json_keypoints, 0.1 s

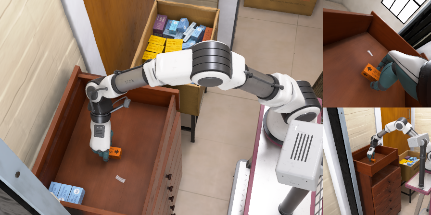R 854 166 944, 3 0 -100, -14 99 -1, 25, tips 15 20 125, 15 75 126, 6 43 67, -10 41 60. Camera 468 647 2175, 18 -48 -86, -97 -25 -6
{"arm": {"points": [850.1, 166.4, 1063.7, 857.5, 144.2, 943.9, 851.1, 188.5, 943.7], "thumb": [14.9, 19.7, 124.6], "index": [15.0, 75.5, 125.7], "middle": [6.4, 43.5, 67.0], "ring": [-10.1, 40.9, 59.7]}}

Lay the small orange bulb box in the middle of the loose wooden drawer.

{"arm": {"points": [850.1, 166.4, 1063.9, 860.0, 126.9, 944.2, 848.6, 205.9, 943.8], "thumb": [14.9, -5.3, 124.6], "index": [15.0, 98.5, 125.7], "middle": [6.4, 43.6, 72.3], "ring": [-10.2, 40.2, 64.1]}}
